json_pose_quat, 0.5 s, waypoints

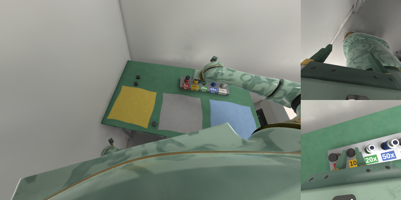R 481 -420 849, 52 -26 -81, -45 -89 1, 26. L 178 183 560, 0 1 -100, 0 -100 -1, 110. Base. Camera 131 -16 1351, 46 -12 -88, -24 -97 0
{"right": {"position": [0.481, -0.420, 0.849], "rotation": [0.073, 0.927, -0.218, 0.295], "gripper": 0.026}, "left": {"position": [0.178, 0.183, 0.560], "rotation": [0.003, -1.000, 0.001, 0.001], "gripper": 0.110}, "base": [0.000, 0.000, 0.000]}

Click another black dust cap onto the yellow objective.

{"right": {"rotation": [0.070, 0.928, -0.218, 0.294], "gripper": 0.046}, "left": {"position": [0.177, 0.183, 0.560], "rotation": [0.000, -1.000, 0.000, 0.001]}, "base": [0.000, 0.000, -0.001]}
